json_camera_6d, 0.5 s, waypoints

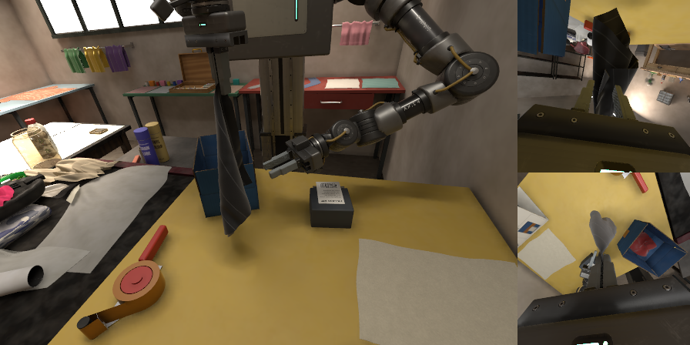R -69 -166 472, 8 84 54, -80 -27 54, 2. L 32 -8 631, -90 43 -9, 32 50 -81, 34. Base. Camera 1366, -8 -84 -54
{"right": {"position": [-0.069, -0.166, 0.472], "rotation": [-0.597, 0.478, -0.644, -0.798, -0.271, 0.539], "gripper": 0.002}, "left": {"position": [0.032, -0.008, 0.631], "rotation": [0.303, 0.753, 0.583, 0.318, 0.497, -0.807], "gripper": 0.034}, "base": [0.000, 0.000, 0.000]}

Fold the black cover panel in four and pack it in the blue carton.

{"right": {"position": [-0.069, -0.166, 0.472], "rotation": [-0.598, 0.477, -0.644, -0.797, -0.272, 0.539], "gripper": 0.000}, "left": {"position": [0.032, -0.008, 0.632], "rotation": [0.304, 0.753, 0.583, 0.318, 0.497, -0.807], "gripper": 0.034}, "base": [0.000, 0.000, 0.000]}
